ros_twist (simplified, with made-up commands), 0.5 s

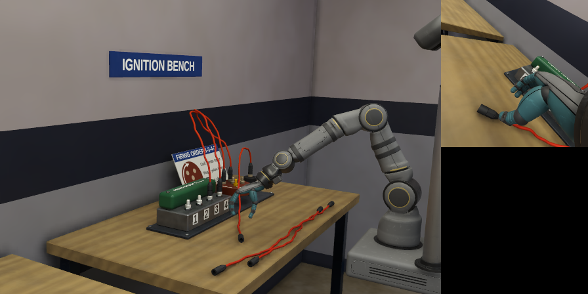R 507 243 83, 0 28 -96, 93 35 10, 43, tips 13 12 104, 18 67 105, 4 67 106. Base. Camera -188 1631 556, 48 -86 -16, -87 -50 3

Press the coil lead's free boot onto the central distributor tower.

twist: {linear: {x: -0.008, y: 0.013, z: -0.043}, angular: {x: 0.06, y: 0.00, z: 0.24}}
gripper: {position: 0.043}
thumb: {thumb_x: 0.000, thumb_y: 0.000, thumb_z: 0.000}
index: {index_x: 0.000, index_y: 0.000, index_z: 0.000}
middle: {middle_x: 0.000, middle_y: 0.000, middle_z: 0.000}
cmd_vel: {linear: {x: 0.000, y: 0.000}, angular: {z: 0.000}}
